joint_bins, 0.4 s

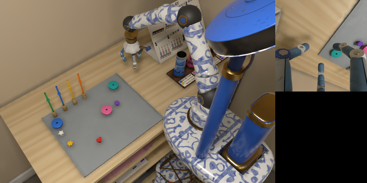R joints 15 33 27 95 -18 56 -74, 546 41 1012, 0 -1 -100, -5 100 -1, 68, tips 0 -42 146, 36 21 147, -37 21 147. Torso joints 593. Base. Camera -294 674 2084, 48 -38 -79, -64 -77 -2

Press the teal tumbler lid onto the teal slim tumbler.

88 159 122 102 118 124 162 121 128 128 128 128 128 128 128 128 128 127 128 128 128
